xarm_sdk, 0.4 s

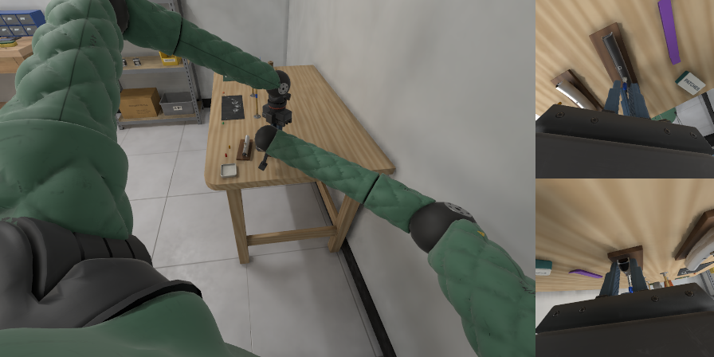R 769 449 29, 64 27 -72, -40 92 -1, 19. L 799 464 76, 0 0 -100, -16 -99 0, 16. Camera 131 53 599, 59 40 -70, 56 -83 0
right.set_servo_cartesian([768.9, 449.3, 28.5, -179.6, 43.6, -156.4])
right.set_gripper_position(149)
left.set_servo_cartesian([799.4, 463.7, 76.0, 179.9, 0.0, -9.5])
left.set_gripper_position(125)

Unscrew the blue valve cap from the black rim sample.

right.set_servo_cartesian([769.0, 449.5, 25.8, -179.6, 43.5, -156.5])
right.set_gripper_position(0)
left.set_servo_cartesian([798.8, 463.5, 75.9, 180.0, -0.2, -9.5])
left.set_gripper_position(99)
